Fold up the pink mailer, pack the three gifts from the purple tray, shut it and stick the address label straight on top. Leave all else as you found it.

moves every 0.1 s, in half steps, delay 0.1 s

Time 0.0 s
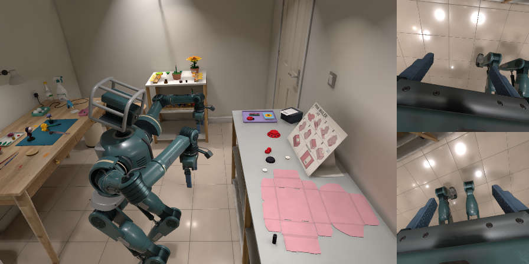C529 R488679470501600501482501402110e445638409 L496701623501600501482501402110e428661651

hold
R500496500 L500496500
R500484500e500484500 L500484500e500484500
R500468500e500468500 L500470500e500466500
R500456500e500458500 L500456500e500458500
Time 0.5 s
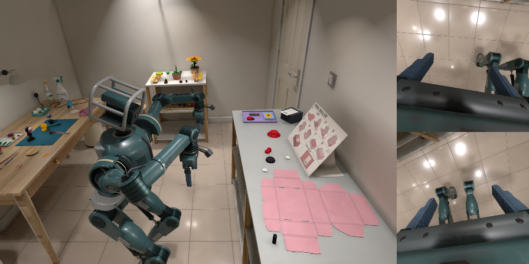C529 R488676470501600501482501402110e445637409 L496699623501600501483501402110e428660651

R500448500e500454503 L500448500e503462500
R500452500e499456501 L500452500e503462500
R500460500e500460500 L500460500e500462500
R500464500e501462499 L500462500e500460500
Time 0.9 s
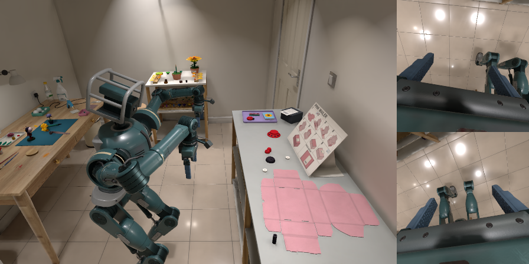C529 R488666470501600501482501402110e445627410 L496688623501600500482501402110e429652651

R500460500e500458500 L500458500e500458500
R500458500e500458500 L500458500e500458500
R500458500e500458500 L500458500e500458500
R500458500e500458500 L500458500e500458500
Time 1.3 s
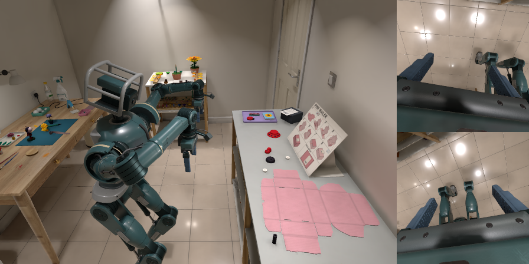C529 R488657470501600501482501402110e445618410 L496679623501600501482501402110e429643651

R500464500e501460499 L500464500e497456500
R500476500e500468497 L500478500e494458500
R500492500
hold
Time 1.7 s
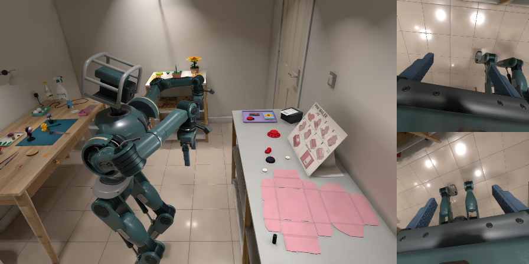C529 R488650470501600501482501402110e445610409 L496673623501600501483501402110e428634651

hold
hold
L500498500
B501500500
B508500500
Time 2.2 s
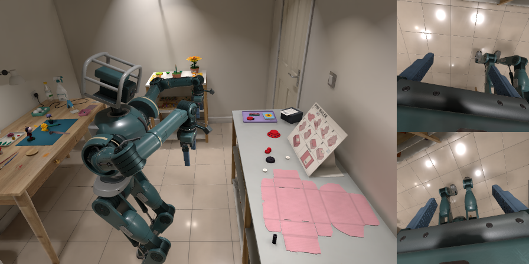C529 R488651470501600501482501402110e445610409 L496673623501600501482501402110e428633651

B518499501
B530498502
B541497502
B551497502
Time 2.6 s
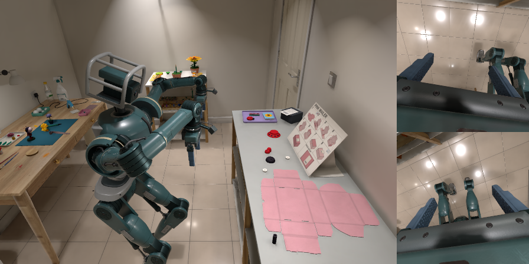C529 R495650469501600501483501402110e452610408 L502673621501600500483501402110e434633650

B558497503
B562497504
B565497504
B566496503
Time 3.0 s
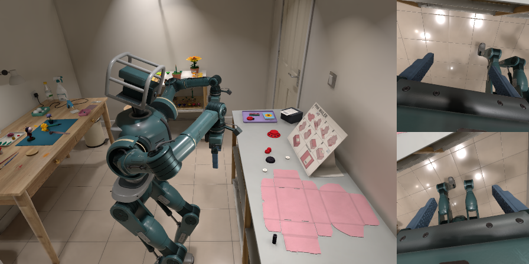C529 R519651464501600501483501401110e477610403 L525673617501600501484501401110e457633644

B564496503
B560497503
B555497503
B548497502
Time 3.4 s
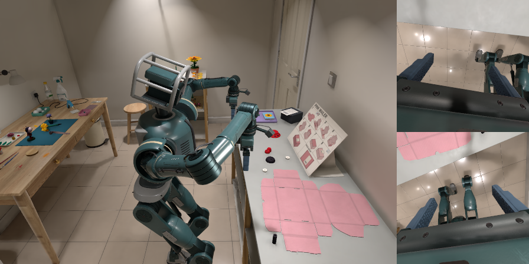C529 R547651459501600501484501401110e505610397 L552673612501600501485501401110e483633639

B539498502
B528499502
B516499501
hold
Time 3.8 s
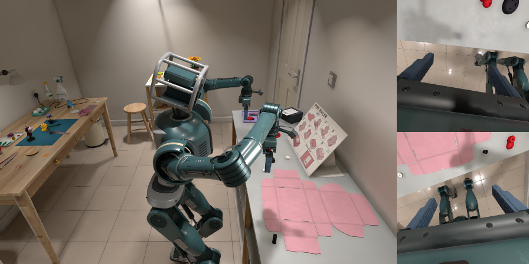C529 R565651456500600501485501401110e523610394 L568673609500600501485501401110e499633635

hold
hold
hold
hold
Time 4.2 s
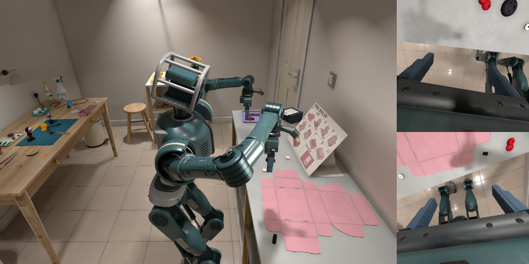C529 R566650456501600501485501401110e524610394 L569673608501600501485501401110e500633635

hold
hold
hold
R500502503501500501500
R499502510504502501500
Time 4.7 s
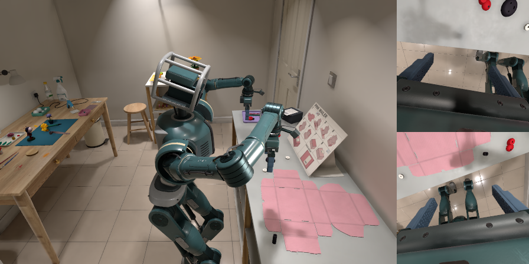C529 R566651456501600501485501401110e524610394 L569673608501600501485501401110e500633635

R496504518511504503500
R493506530516506504500
R492506537520508505500e501504499
R491506547526510508500e500504497
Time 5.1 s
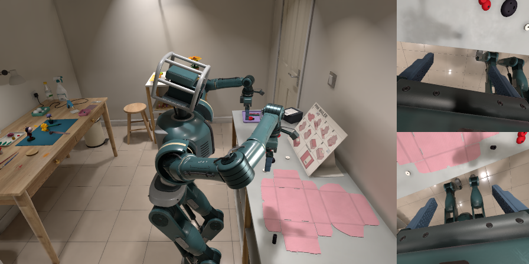C529 R565652461498600510482509402110e525611394 L569673608501600501485501401110e501633635

R489504554531514511500e501508496
R488500561534516514500e504514496
R486494568538520515500e504514496
R485486575541524521500e503516494
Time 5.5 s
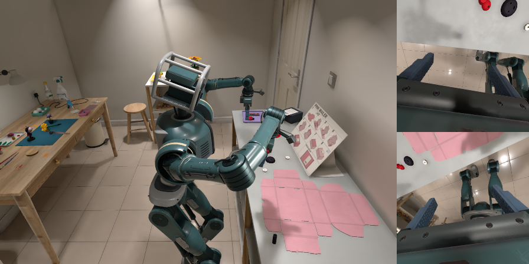C529 R563652473492594533470529409110e525612393 L569673608501600501485501401110e500633635

R487478576545528525500e503516494
R491468578548532531500e504520493
R495458576550536535500e504522493
R502450575553538541500e504524493
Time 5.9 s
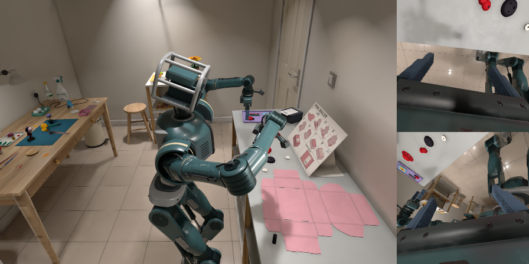C529 R560646490486575565444548433110e526616392 L569673608501600501485501401110e501633635

R512440568553542546500e504524493
R525434558553546552500e503524491
R539432546554548559500e503526491
R555432532553550563500e503528491
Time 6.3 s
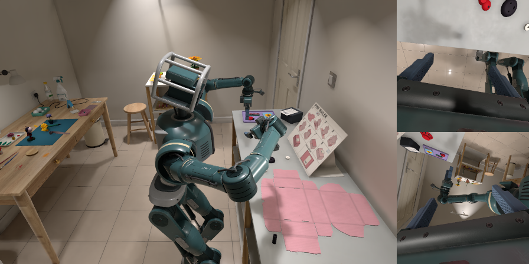C529 R564633504491539592412540475110e527621391 L569673608501600501485501401110e501633635

R569436515551552565500e501530490
R582442496551554562500e497526489
R590452477547556555500e493520487
R593460457541558546500e489516486
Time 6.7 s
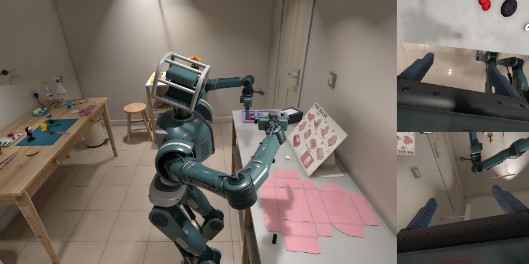C529 R580620505520503598402495520110e527626389 L569673608501600501485501401110e501633635

R591468438537560536500
R587478423531560531500e481504485
R588494407526562534500e481504485
R590514395529564545500e484510485
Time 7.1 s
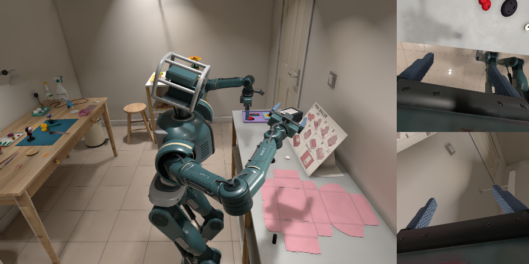C529 R599614491561490579425460553110e524628385 L569673608501600501485501401110e501633635

R591540382539566560500e493510493
R591568370554568576500e499514496
R582598365570570586500e506522500
R564620372581574588500e510528501
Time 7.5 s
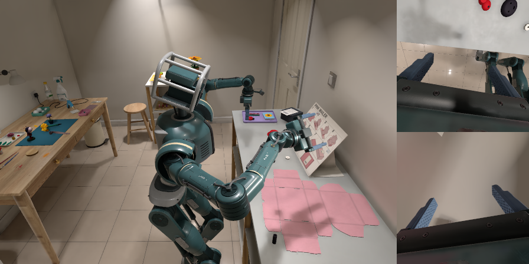C529 R618625464591509540484417554110e522630383 L569673608501600501485501401110e501633635

R543630388583574584500e516528507
R522628409580572576500e516522510
R504622428574572567500 Le500502500
R488614444567570560500
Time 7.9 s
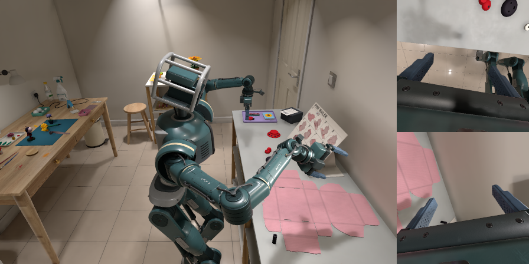C529 R626653442586550508551415487110e524636384 L569673608501600501485501401110e501634635

R478604454560568556500
R471598463553566552500
R464588473547566549500
R459580482540562548500
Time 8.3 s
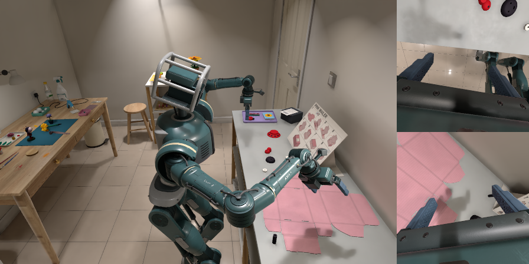C529 R620675433560580500556458429110e528641387 L569673608501600501485501401110e501633635

R457568486533558544500
R458558492527554541500
R458552495524550538500
R459542499520544534500
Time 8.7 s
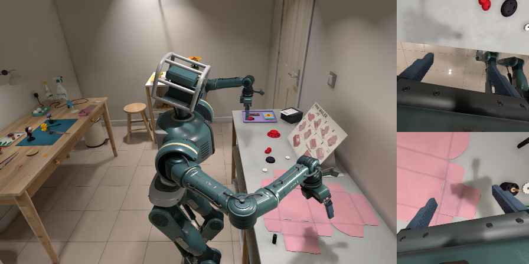C529 R611689430532595502527493404110e530646389 L569673608501600501485501401110e501633635

R460536500516540532500
R467528502512534528500
R473522502510528524500
R476516502507522518500
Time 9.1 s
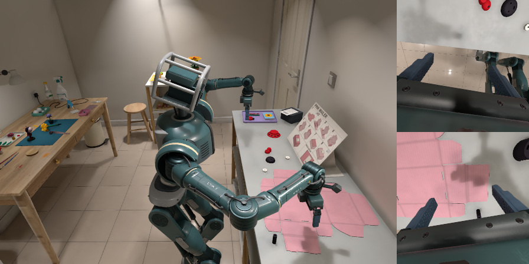C529 R603697430511599507499507400110e531649390 L569673608501600501485501401110e501633635

R482512502504518516500
R487508502503512511500
R493506501503506506500
hold
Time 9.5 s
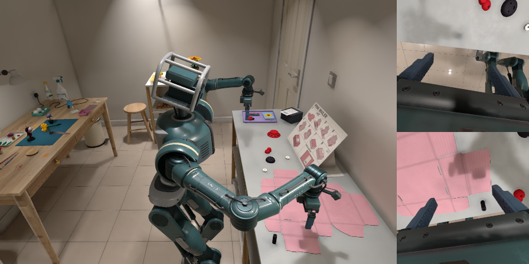C529 R600699431502599510486510402110e532651391 L569673608501600501485501401110e501633635

hold
hold
L501502499
L506506497497500500500
L514514491494498500500
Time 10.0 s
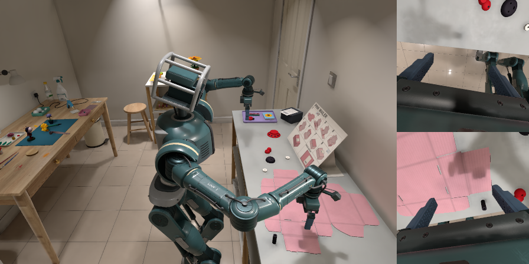C529 R599699431502599511485511402110e531651391 L570673608501600500485501401110e501633635

L522522483492496500500
L534530474487494502500
L542538463484494502500
L550546451484494502500e556554491
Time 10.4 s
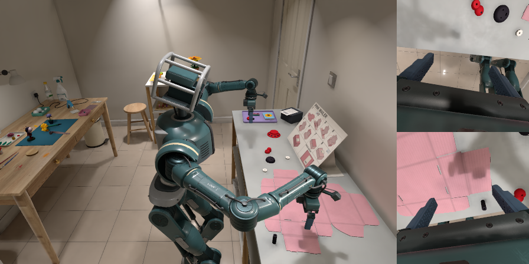C529 R599699431502599511485511402110e531651391 L575679604500600492488492401110e506638635

L556548440483496503500e565550485
L562548426484496504500e575546475
L566546413487498504500e586544464
L566544402490500504500e589538455
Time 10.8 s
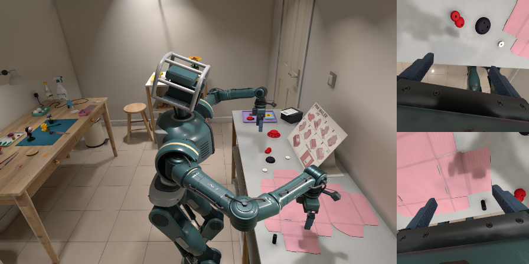C529 R599700431502599510485511402110e531651391 L588689590498598481492480402110e520649631

R500498500 L566538393493500504500e589530447
L561532389497502503500e587520440
L556526386501504501500e587508431
L549518388504504499500e577502430
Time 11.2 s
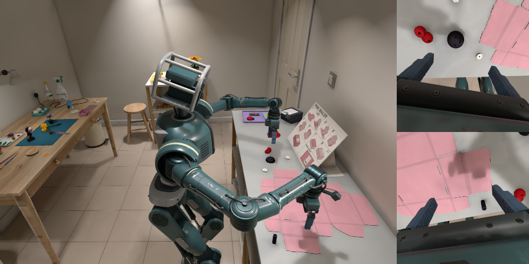C529 R599699431502599510485511402110e531651391 L602698567494597477492476403110e539656619

L541512395508504497500e571494427
L535508405510506496500e562488429
L532502416510506496500e550482434
L525498429508504494500e542482440
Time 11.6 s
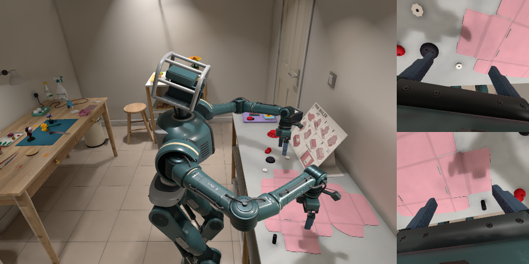C529 R599699431502599510485511402110e531651391 L610700544494598483488482402110e555655604

L519498443510502493500e531486452
L514498457507502493500e522486463
L510498473504502496500e513486479
L504498487e507490490
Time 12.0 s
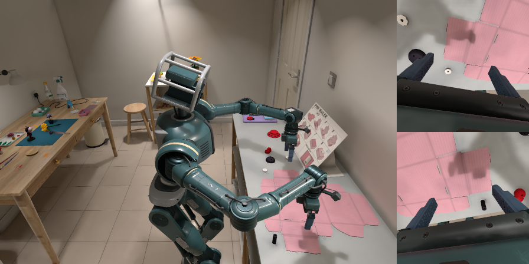C529 R599699431502599511485511402110e531651391 L614700533498599489485489402110e563652593

Le503498497
L500498500500500500500
hold
hold
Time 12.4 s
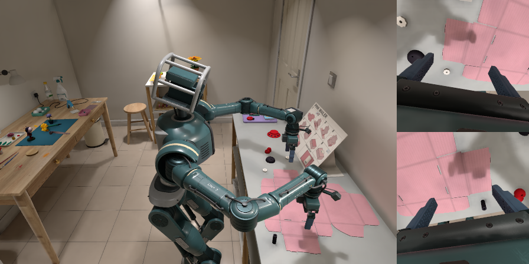C529 R599699431502599511485511402110e531651391 L615699532498599490485490402110e563650591

R500536489499500501490 L500536503500500500490
R497570477 L500570506
R497584472 L501586507
R498580473 L501584507
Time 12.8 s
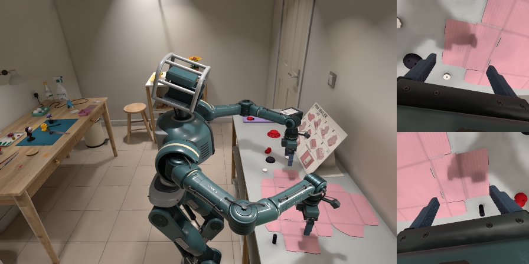C529 R599709428501600510485510402100e530654390 L615709533498599490485490402100e563654591

R498580473 L501584507
R498578476e493524501 L503580506
R498562484 L503562503
R500542497 L500542500
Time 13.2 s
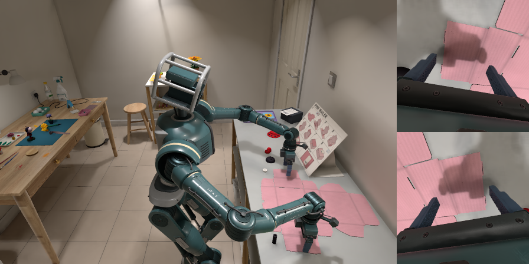C529 R599726422501600510485510402100e528661390 L615726534498599490485490402100e562662591

R499522501 L499522499
hold
R500500500
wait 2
R500502500 L500504500
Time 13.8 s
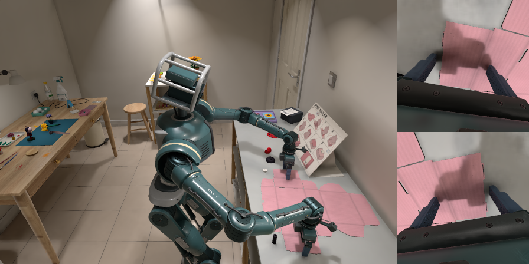C529 R599730422501600510485510402100e528663390 L615730534499600490485490402100e561664590

R500506500 L500508500
R500506500
hold
hold
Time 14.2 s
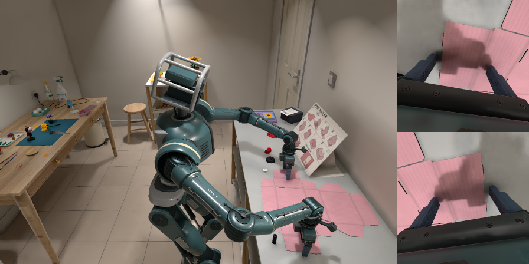C529 R599730422502600509485509402100e528663391 L615730534499600491485491402100e562664589

R501502504 L497504494
R502500510 L497502489
R502498516 L494500483
R500498517 L494500483
R492498520 L487498499
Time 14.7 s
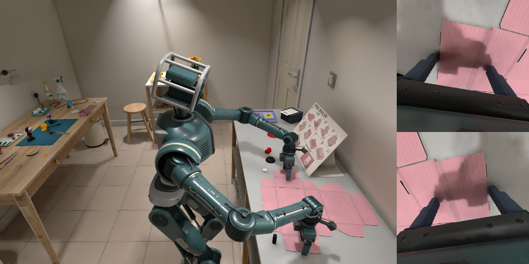C529 R599730424501600509485509402100e529663391 L615730532499600491485491402100e562664589

R483496523503500500500 L482498513
R487490518506498500500 L487490510493500501500
R496484510510498498500 L494484500489500503500
R500476506514500497500 L499476496486500503500
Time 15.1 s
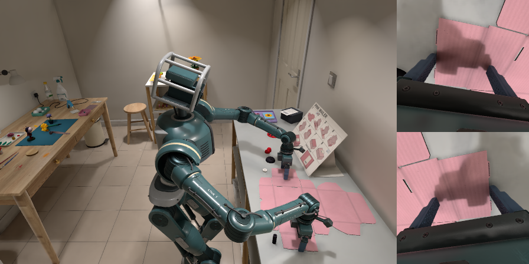C529 R597729427501599510485510402100e528663390 L612730534498599490485489402100e560664592

R500470508517500497490 L499470493484500502490
R500466506516500498500 L500466494484500502500
R500466503511500500479 L500464497487500502483
R501464507507500499500 L499464493493500501500
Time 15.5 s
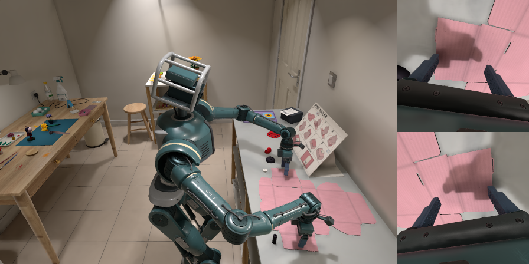C529 R597723428503598521486521403090e525662388 L612724533497598479486479403090e559663595

R502464513503500500482 L498464487499500501482
R503468520 L497468480
R504472527500500500481 L497472475500500500481e510482490
R505480532 L494480469
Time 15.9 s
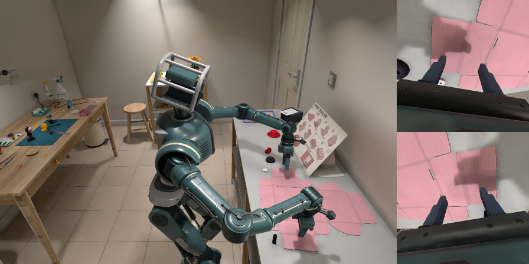C529 R597716431503597524486524404064e526660388 L611716530496597476486476404064e559661595

R506484531500500500493 L495484468500500500493
R502478516497500500500 L497478483503500500500
R506470500496500499497e507480501 L507470499504500499497
R538480495493500496500e527480521 L537478494506500494500
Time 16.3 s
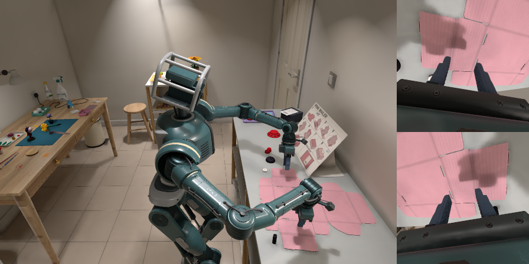C529 R598711436503597523486523404048e529659390 L611711525496597477486477404048e562658592

R575496498490500493500e547486546 L572494481507500490500
R593506499489500492500 L590504474507500487500
R591508499490500490500 L587510474507500487500
R574530499490500490500 L571530480508500489500
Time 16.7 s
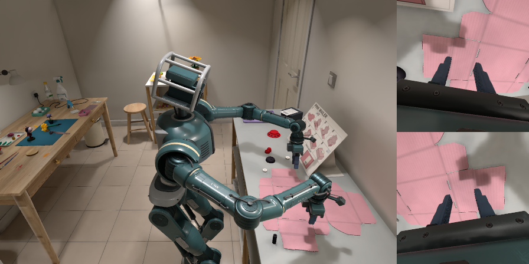C529 R611709436507598517487517402045e537656398 L623709522502598481485482403045e566656582

R552558498490502493500 L551558485508498491500
R528580500491502497500 L527580493506498494500
R510584501494500500500 L510584496504500496500
R500570503497500500500 L500572497
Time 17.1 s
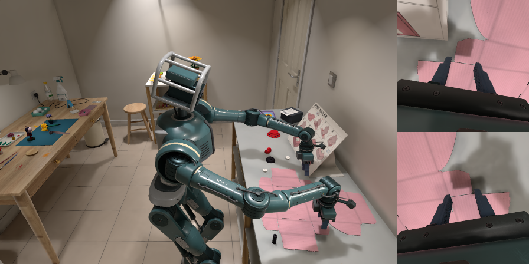C529 R623719436511599510487512402045e544659410 L634720518508599487485488402045e569659568

R500550506 L499550496501500499500
R501524507 L499524493
R502506513 L498506487
R503500514 L500500486
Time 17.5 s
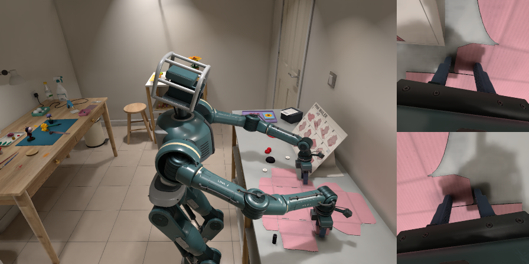C529 R623731437511599509486510401045e544664413 L634731517509599488484490402045e568664565

R502498510 L498498490
R501492507 L497492492
R501484507504500499500 L497484492496500501500
R502476510507498499500 L498476490493500501500e504486507
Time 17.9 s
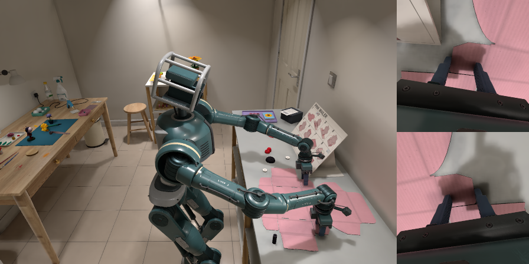C529 R623730438511599508486509401046e545664414 L634731516509599489485490402046e568664564

R500470506507500499500e500484486 L500470494493500501500
R502462513508500500500 L498464487492502500500
R502462513510498498500 L497462486490502502500
R499482493513498498500 L499482507486502503500
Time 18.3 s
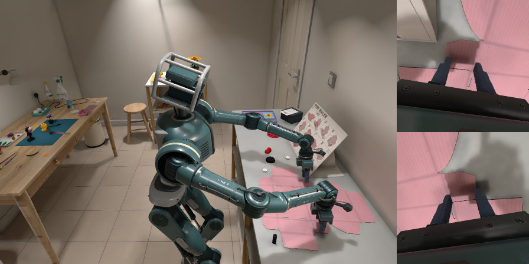C529 R623724441512598514487515402045e545661412 L634724513508598483484485402045e569661566

R496510473516498498500 L503508528486502503500
R496536476516498498500 L504536524486502503500
R498546490514498497500 L503548508486502503500
R500532506514500497500 L499532493486500503500
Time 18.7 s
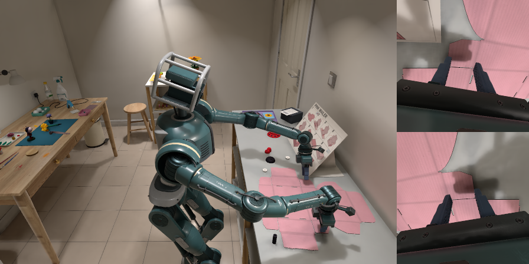C529 R623724438513596524489525404045e542663409 L634725516506596473483475405045e567663570

R502504516513500498500 L498504484487500502500
R503478517 L497480483492502500500
R503466517 L496466484
R504460524 L497458477
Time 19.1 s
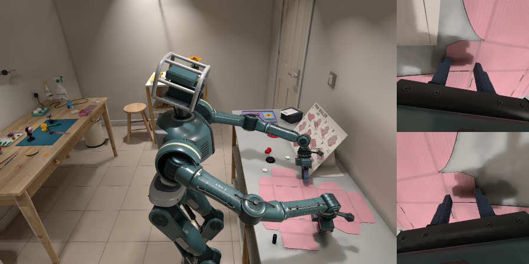C529 R623727440514594532489533406045e541666409 L634727514504594465483466407045e567666570

R505460532 L495460468
R505468547 L493468453
R508478555 L491478446e507484470
R509488556 L491486444e507488465
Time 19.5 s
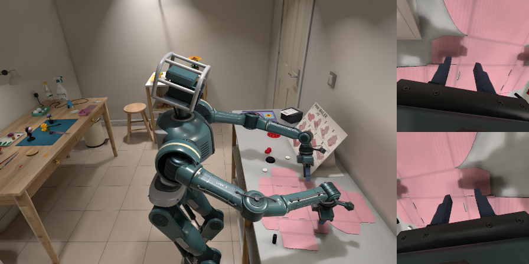C529 R624719447514594532489533406045e543663410 L633719507504594465483466408045e568663568

R509498554 L491496444e504494462
R508512552 L492514448
R507526547501500499500 L494526455
R505542535 L494540466
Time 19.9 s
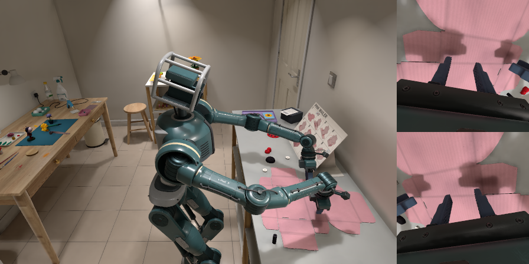C529 R626718459514594532489533406045e547662417 L631718495504594465482466408045e569662560

R503548523 L497546475
R503534514 L500536486
R501510504e506496506 L501510496
R498460487496500501500 L500462514504498499500
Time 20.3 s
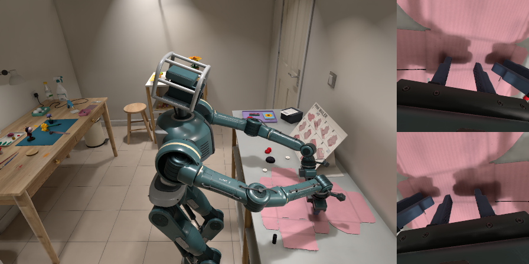C529 R627727464514594532490534406045e547666423 L630727489504594465483466408045e568665553

R490418470490500502500 L497420531510498498500
R473406459486502503500 L486406548513498498500e512450562
R454422452484502504500 L468422558517498500500
R425458457486502506500 L441460563517500503500
